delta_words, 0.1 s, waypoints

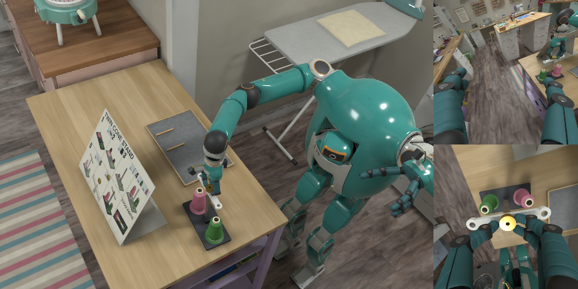R 67 1171 835, 0 100 1, -35 -1 94, 24, tips 0 -20 145, 12 22 147, -12 20 147. L 501 894 647, -87 38 -32, -23 28 93, 126, tips 0 75 145, 12 -74 147, -12 -74 147. Base. Camera 2207, 6 75 66, 100 -7 0

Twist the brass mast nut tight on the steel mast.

R left 2 away 4 ccw 52 tipright 1 open 8t500495501i500503500m500504500 L left 1 up 1 near 1 tipaway 0 B500500500
